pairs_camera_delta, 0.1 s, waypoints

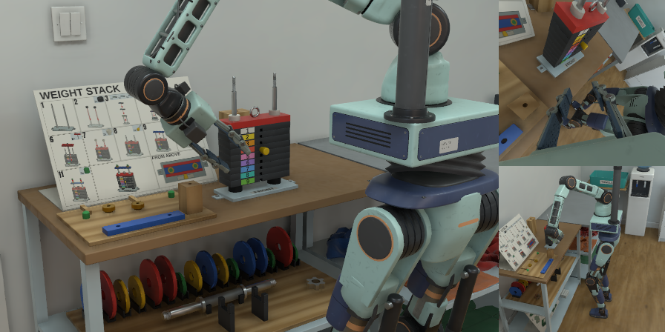R -39 -23 1441, 57 47 67, 75 -63 -20, 50. Base. Camera 502, 0 -96 -27

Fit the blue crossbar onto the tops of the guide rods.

position x=-30 y=+10 z=-21 rotation rx=-3.4 ry=+10.2 rz=+13.4 | base forward=+0 left=+0 turn_left=+0.0
